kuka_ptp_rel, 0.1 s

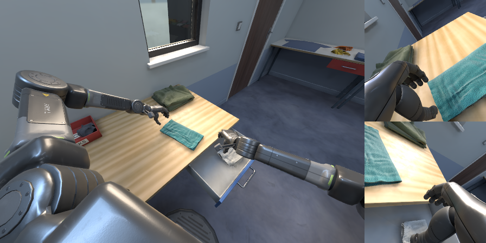R joints 75 23 -102 95 28 -46 68, 507 23 871, 15 8 -99, 84 52 17, 78, tips 15 0 124, 21 93 125, 4 93 125, -13 94 122, -27 95 107. L joints 109 68 -147 92 125 -3 -20, 496 407 888, 14 -16 -98, -96 20 -17, 52, tips 15 -13 124, 21 -80 125, 4 -80 125, -13 -80 121, -27 -83 109. Torso joints 348. Base. Head 28 45. Camera 68 40 1441, 61 33 -72, 47 -88 0

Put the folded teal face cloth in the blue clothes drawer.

R: PTP_REL {A1 1.63, A2 -1.14, A3 -1.35, A4 -1.44, A5 4.36, A6 3.08, A7 -4.36}
R: GRIP(78.3)
L: GRIP(52.3)
